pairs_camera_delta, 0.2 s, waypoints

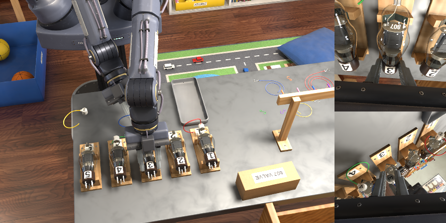R -90 22 1150, 45 89 -3, 85 -44 -30, 17. L -47 146 1067, 7 86 50, 99 -13 9, 34. Camera 1768, -1 -64 -77

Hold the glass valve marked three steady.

R: position x=+8 y=+10 z=+6 rotation rx=+0.7 ry=-0.3 rz=-0.5 grip=-17 | L: position x=-1 y=+0 z=+0 rotation rx=-0.1 ry=+0.0 rz=+0.2 grip=-33
